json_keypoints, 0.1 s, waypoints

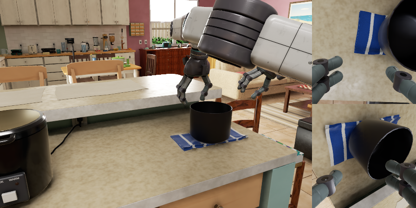R 655 62 1108, 35 47 -81, 0 86 50, 60, tips 0 -39 145, 12 38 147, -12 38 146. L 655 320 1113, 18 -1 -98, 0 -100 1, 60, tips 0 39 145, 12 -37 147, -12 -38 147. Camera -46 779 1341, 87 -39 -29, -41 -91 -2
{"right": {"points": [612.8, 4.7, 1204.8, 654.9, 27.1, 1087.7, 654.7, 95.9, 1127.9], "thumb": [0.0, -39.0, 145.4], "index": [11.5, 37.6, 146.6], "middle": [-11.5, 38.1, 146.2]}, "left": {"points": [633.4, 320.7, 1230.6, 655.2, 280.2, 1112.9, 655.6, 359.8, 1112.5], "thumb": [0.0, 39.2, 145.3], "index": [11.5, -37.4, 146.8], "middle": [-11.5, -37.5, 146.7]}}

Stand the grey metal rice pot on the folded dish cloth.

{"right": {"points": [590.8, -10.0, 1208.0, 632.1, 11.1, 1090.3, 632.0, 80.9, 1130.2], "thumb": [0.0, -38.8, 145.1], "index": [11.5, 37.7, 146.9], "middle": [-11.5, 38.0, 146.3]}, "left": {"points": [610.7, 337.7, 1233.3, 631.9, 296.5, 1115.6, 632.1, 376.6, 1114.9], "thumb": [0.0, 39.2, 144.9], "index": [11.5, -37.6, 147.1], "middle": [-11.5, -37.6, 146.6]}}
